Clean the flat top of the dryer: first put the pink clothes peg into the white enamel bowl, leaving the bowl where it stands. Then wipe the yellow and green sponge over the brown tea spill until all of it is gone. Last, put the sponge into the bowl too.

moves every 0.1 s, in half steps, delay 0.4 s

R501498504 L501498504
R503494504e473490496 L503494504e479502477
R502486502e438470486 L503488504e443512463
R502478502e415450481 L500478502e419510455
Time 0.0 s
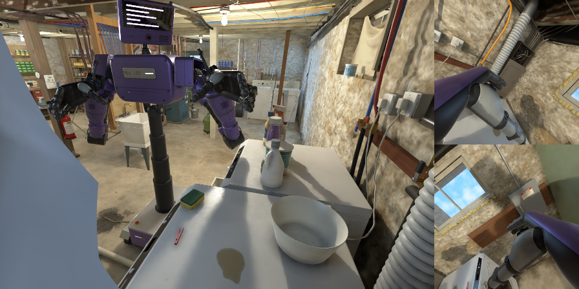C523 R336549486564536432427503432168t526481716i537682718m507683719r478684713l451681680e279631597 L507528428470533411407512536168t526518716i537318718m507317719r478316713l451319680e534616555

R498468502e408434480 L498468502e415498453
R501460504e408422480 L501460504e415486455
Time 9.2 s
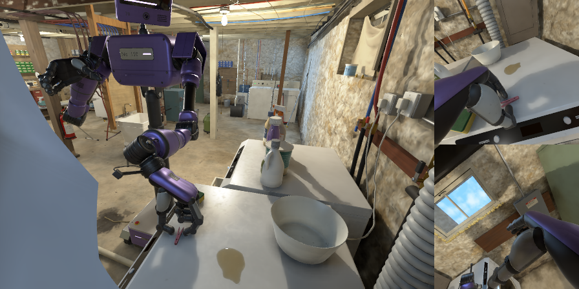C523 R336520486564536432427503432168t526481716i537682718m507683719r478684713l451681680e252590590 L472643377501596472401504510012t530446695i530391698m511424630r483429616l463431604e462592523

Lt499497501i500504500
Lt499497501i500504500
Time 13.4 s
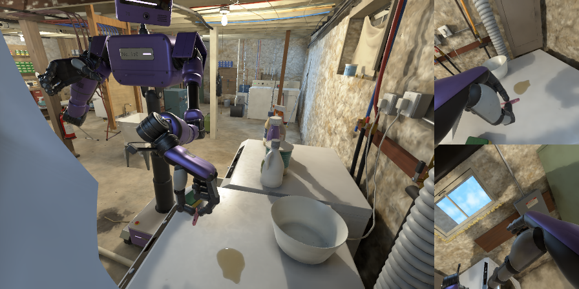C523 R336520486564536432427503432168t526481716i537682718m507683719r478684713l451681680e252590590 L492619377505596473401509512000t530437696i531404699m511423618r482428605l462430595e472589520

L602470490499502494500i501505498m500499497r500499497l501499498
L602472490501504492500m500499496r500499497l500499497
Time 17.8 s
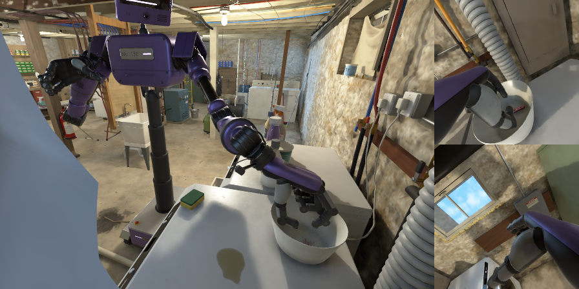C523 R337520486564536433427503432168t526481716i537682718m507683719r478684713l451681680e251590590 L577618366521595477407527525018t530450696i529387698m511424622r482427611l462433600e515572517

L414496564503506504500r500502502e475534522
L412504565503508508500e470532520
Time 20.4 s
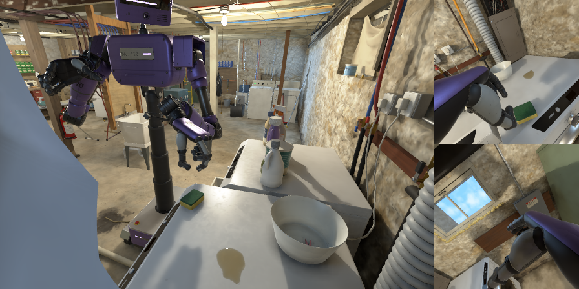C523 R336520486564536432427503432168t526481716i537682718m507683719r478684713l451681680e252590590 L480609433506594468416522549018t529449696i529386698m511424630r483430616l463432604e498609570

Lt498546502m501411551
Li508488499m503441515
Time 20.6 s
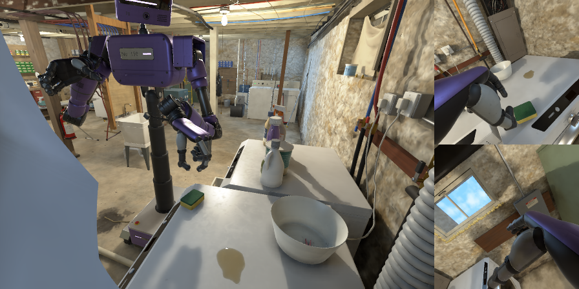C523 R336520486564536432427503432168t526481716i537682718m507683719r478684713l451681680e252590590 L480609433506594468416522549022t529452699i529382703m511424634r483430616l463432604e497609569

Lt500509498i505493499m502471501
hold
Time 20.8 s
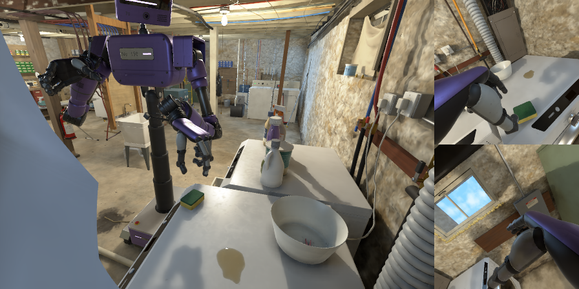C523 R336520486564536432427503432168t526481716i537682718m507683719r478684713l451681680e252590590 L480609433506594468416522549082t528483718i531344720m508407687r483430616l463432604e497609569

hold
hold
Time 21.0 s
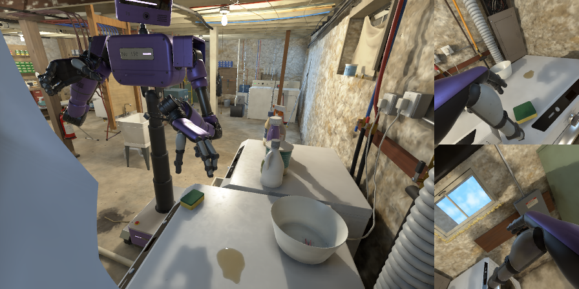C523 R336520486564536432427503432168t526481716i537682718m507683719r478684713l451681680e252590590 L480609433506594468416522549158t526513717i537323719m510337719r483430616l463432604e498609569

L499514494t500490502i500507501m500504500
L500528484t500482502i500515501m500512500
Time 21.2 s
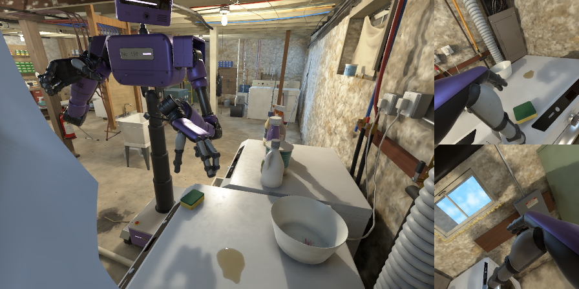C523 R336520486564536432427503432168t526481716i537682718m507683719r478684713l451681680e252590590 L480609433506594468416522549168t526518716i541319719m511322719r483430616l463432604e498609569

L499534478t500484501i500514501
L499534478t500489500i500511500m500512500
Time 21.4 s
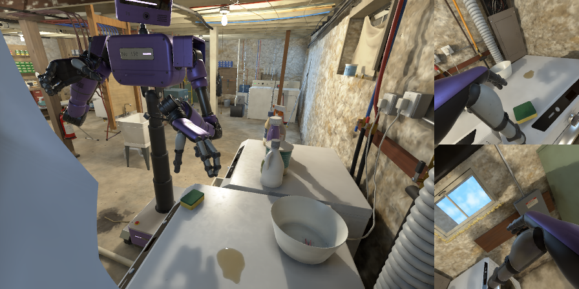C523 R336520486564536432427503432168t526481716i537682718m507683719r478684713l451681680e252590590 L480609433506594468416522549168t526518716i542317718m511317719r483430616l463432604e498609569

L497532480t500490500i500511500m500512500
L498532482t500488500i500511500m500512500
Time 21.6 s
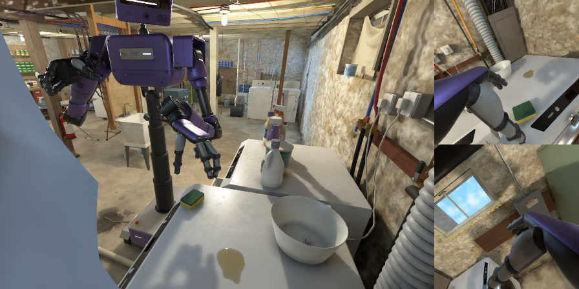C523 R336520486564536432427503432168t526481716i537682718m507683719r478684713l451681680e252590590 L480611432506595468416522549166t527513717i541322719m511319719r483430616l463432604e497609569

L498534482498498500500t500489500i500511500m500512500e487498478
L498534484t500490500i500511500m500512500
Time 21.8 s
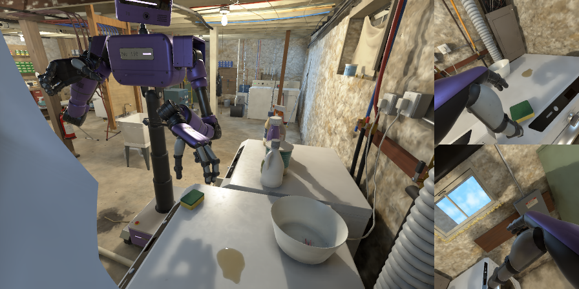C523 R336520486564536432427503432168t526481716i537682718m507683719r478684713l451681680e252590590 L480615429506595469416522549145t527501718i541332720m511328719r483430616l463432604e496609569

L498530488t500491500i500511500m500512500
L499526494t500491500i500511500m500512500
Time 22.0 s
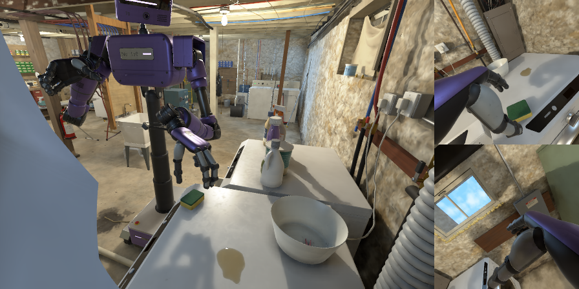C523 R336520486564536432427503432168t526481716i537682718m507683719r478684713l451681680e252590590 L480619426506595469415522549131t527495718i541340720m511336719r483430616l463432604e495609569

L500522500t500492500i500510500m500512500
L502524502t500498500i500505500m500505500
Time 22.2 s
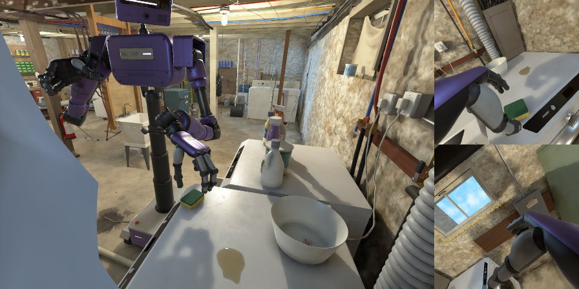C523 R336520486564536432427503432168t526481716i537682718m507683719r478684713l451681680e252590590 L479623424507595469415522548117t527488718i541346720m511343719r483430616l463432604e495609568

L502524500t500498500i500503500m500505500
L502522500t500498500
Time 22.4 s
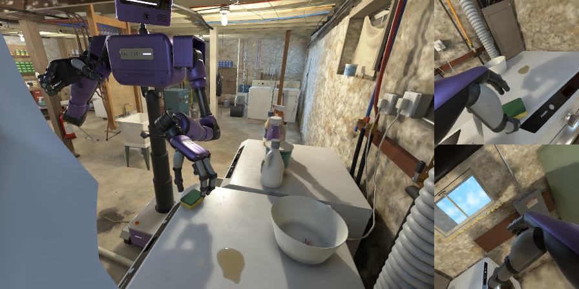C523 R336520486564536432427503432168t526481716i537682718m507683719r478684713l451681680e252590590 L479627422507595469415522548104t527483718i541354720m511351719r483430616l463432604e494609568

L500512502t500497500
L501502504t500496499i500503499m500503499r500500499l500499499
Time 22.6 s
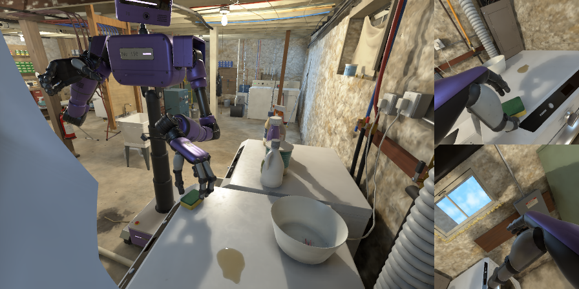C523 R336520486564536432427503432168t526481716i537682718m507683719r478684713l451681680e252590590 L479629422507595469415522548092t527478718i541360720m511359719r483430616l463432604e494610569

Lt500499500i500501500m501500500r500499500l500499500
Lr500499500
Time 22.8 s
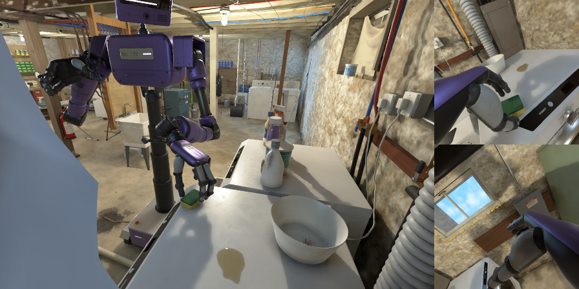C523 R336520486564536432427503432168t526481716i537682718m507683719r478684713l451681680e252590590 L479632421506595468415522548091t527478718i541361720m511360719r483430616l463432604e494610570

Li500498500m500499500r500500501
Li500499500
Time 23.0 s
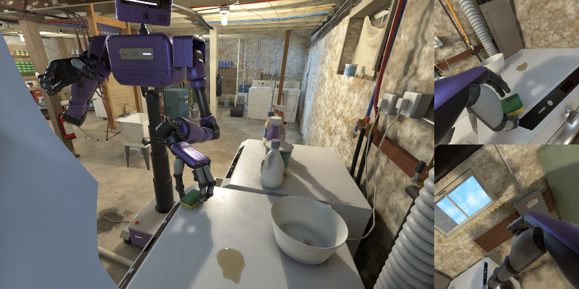C523 R336520486564536432427503432168t526481716i537682718m507683719r478684713l451681680e252590590 L479634422507595468415522548088t527476718i541361720m511361719r483430616l463432604e494610571

Lt500491500i500509500m500509500
Lt500488500i500512500m500512500
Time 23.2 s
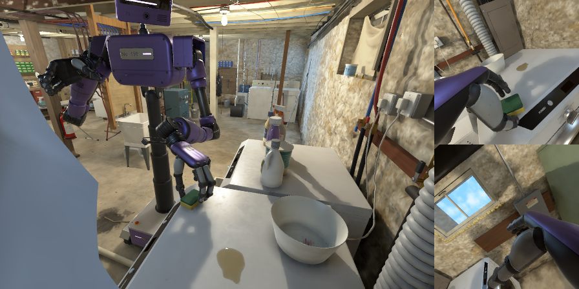C523 R336520486564536432427503432168t526481716i537682718m507683719r478684713l451681680e252590590 L479633422507595468415522548086t527474718i541363719m511362719r483429615l462431604e494610571

Lt500488500i500512500m500512500
Lt499489500i500512500m500512500
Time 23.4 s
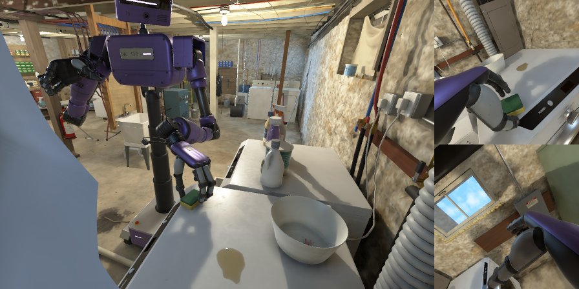C523 R336520486564536432427503432168t526481716i537682718m507683719r478684713l451681680e252590590 L479633422507595468415522548087t527475718i541362719m511362719r483429616l462431604e494610571

Lt499490500i500512500m500512500
Lt499489500i500505500m500505500
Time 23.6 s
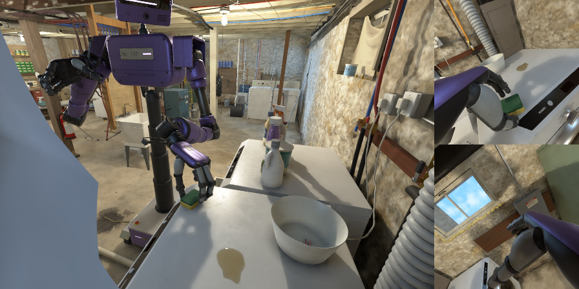C523 R336520486564536432427503432168t526481716i537682718m507683719r478684713l451681680e252590590 L479633422507595468415522548079t527471718i541366720m511366719r483430616l462431604e494610571

Lt500494500i500506500m500506500
Lt500496498i500503499m500503499r500500499
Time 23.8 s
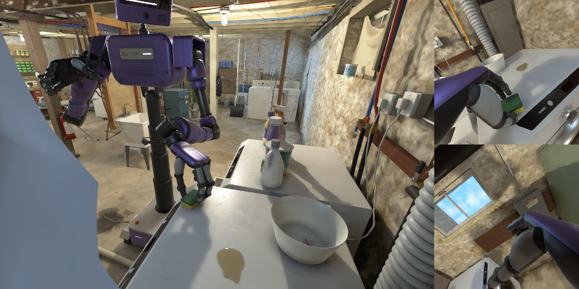C523 R336520486564536432427503432168t526481716i537682718m507683719r478684713l451681680e252590590 L479633422507595468415522548064t527464718i541374719m511374719r483430616l462431604e494610571

Lt501494498i500506499m500506499r500500497l501500498
Lt501489498i499507499m500507498r500500495l501499495
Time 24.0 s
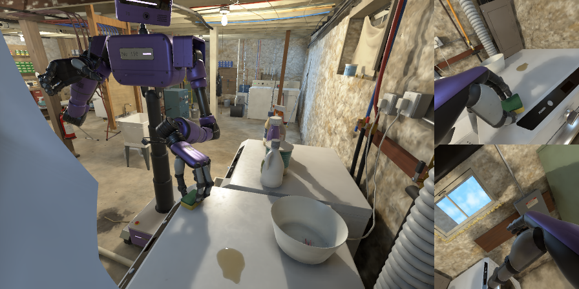C523 R336520486564536432427503432168t526481716i537682718m507683719r478684713l451681680e252590590 L479633422507595468415522548053t526460719i542381720m511380720r483430616l462431604e494610571

L500486502t501488498r500500495
L500464502i499505499r500500495l501499496e493494463
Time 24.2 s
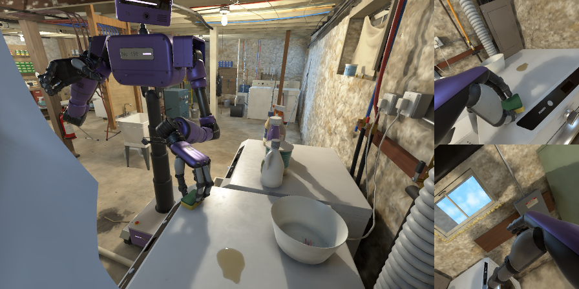C523 R336520486564536432427503432168t526481716i537682718m507683719r478684713l451681680e252590590 L479633422507595468415522548050t526457719i542382720m511381720r483430616l462431604e494610571

L505450491500498502500i500504499m500505499r500500495l501499496e490488445
L514452470500496502500r500499495l501499496
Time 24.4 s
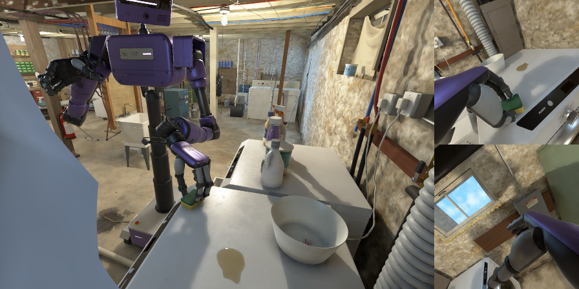C523 R336520486564536432427503432168t526481716i537682718m507683719r478684713l451681680e252590590 L479633422507595468415522548047t526457718i542384719m511382719r483430614l463431603e494610571

L520466443502494500500t500493499r500499495l500499496
L526488422502490500500i499503499r499499495l500499496
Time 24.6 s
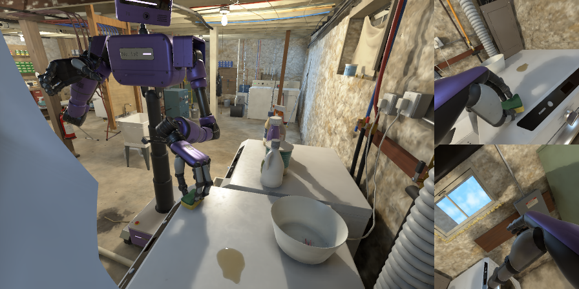C523 R336520486564536432427503432168t526481716i537682718m507683719r478684713l451681680e252590590 L479631421506594468415522548041t527453717i541387719m511385719r483430611l463430600e494610571

L528500411500488500500r499499495l500499496
L530502411498490500500t500495499r499499495l500499496e469466403
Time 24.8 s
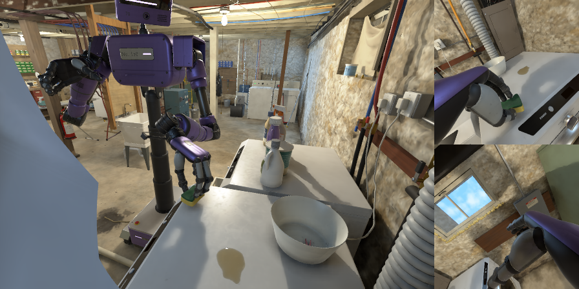C523 R336520486564536432427503432168t526481716i537682718m507683719r478684713l451681680e252590590 L480626420506594467414522547039t527452717i541388719m511386719r483430608l463430597e494610568

L530500413496490499500t500497499i500502500r500498497e473462407
L530500413494488499500t499498500m499502500r500497500l501500500e469458407
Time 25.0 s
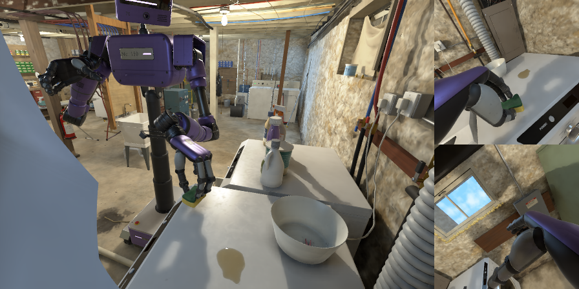C523 R336520486564536432426503432168t526481716i537682718m507683719r478684713l451681680e252590590 L482623412507595469413522545038t527451717i542388719m511386719r483429605l463429595e492608561

L529500413494490499500t499499500i500501500r500499503l501501503
L530500411494490499500i500501500r500500505l501502504
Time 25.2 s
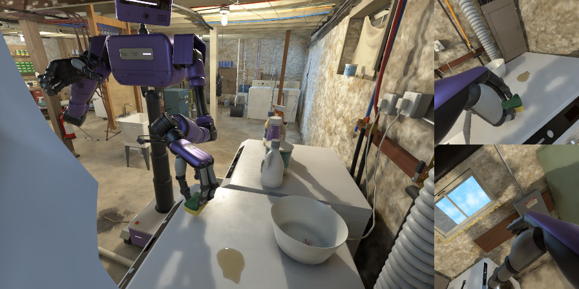C523 R336520485564537432426503433168t526481716i537682718m507683719r478684713l451681680e252590590 L486624402509595471411521541037t527451717i541388719m511386719r483429602l462428592e489605551

L531500415494490499500m500502499r500501505l501502505
L527498420494492499500r500501505l501502504
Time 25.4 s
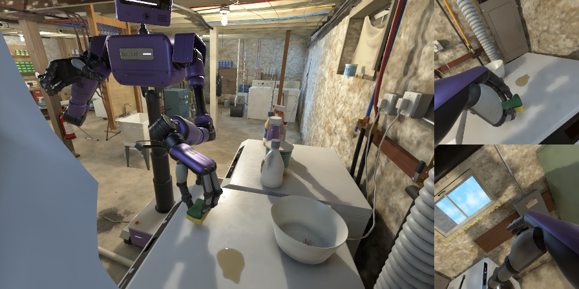C523 R336520486564537432426503433168t526481716i537682718m507683719r478684713l451681680e252590589 L489624392510595471409521537038t527452717i541388719m511386719r483428600l462428590e487601542

L523498434494492499500t500497499r500501504l501501504
L516498453494494499500r500501504l501501503
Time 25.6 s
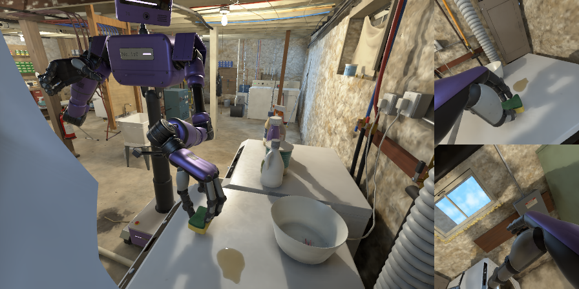C523 R336520486564537432426503433168t526481716i537682718m507683719r478684713l451681680e252590589 L493625381511595472408521533041t526454718i541388719m511386720r483427602l462428592e484597533

L509496475r500501503l501500503
Lr499501503
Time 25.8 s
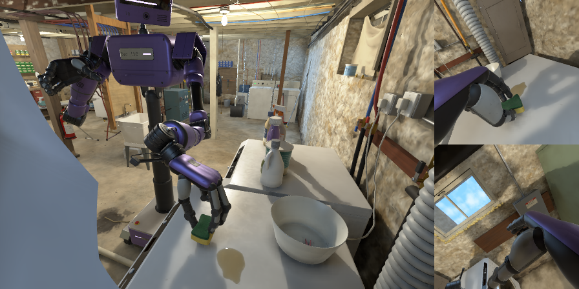C523 R336520486564537432426503433168t526481716i537682718m507683719r478684713l451681680e252590589 L496626371512595473406520529042t526454718i541387720m511386720r483428605l462430595e481591524

L503496504t500494499m500503499r499500501
Lt500493499i500503499r500499498l500500498
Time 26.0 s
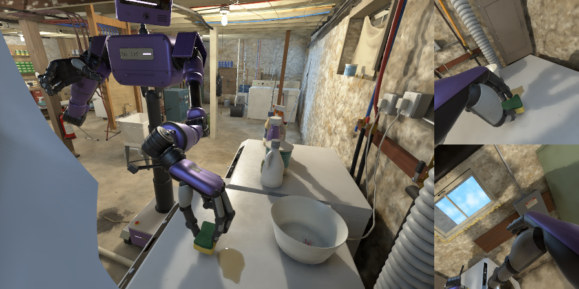C523 R336520486564537432426503433168t526481716i537682718m507683719r478684713l451681680e252590589 L499626364513596474405520525042t526455718i541387720m511386720r483428608l463431598e478585516

L500500502496500499500r500499496l500499496
Lr500499495
